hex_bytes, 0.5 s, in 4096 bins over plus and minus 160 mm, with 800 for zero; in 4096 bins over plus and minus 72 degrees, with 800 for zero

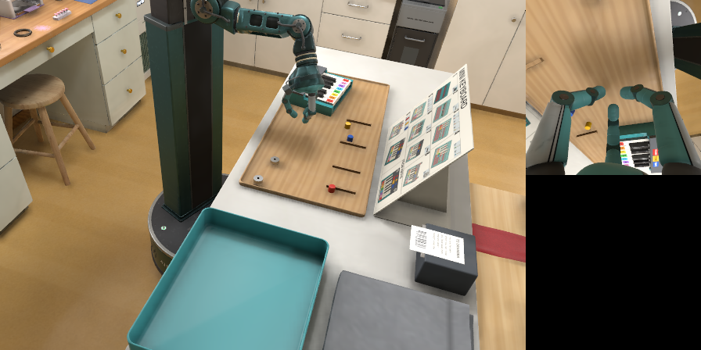R 165 705 1097, 2 100 -1, -35 1 94, 25, tips 0 -22 151, 18 10 150, -17 10 150. Base. Camera 1575, 5 65 76, 100 -7 0

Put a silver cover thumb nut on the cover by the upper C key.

CE942184E7DB815A3BC248007DB80B83581A81D7C781F814800800800
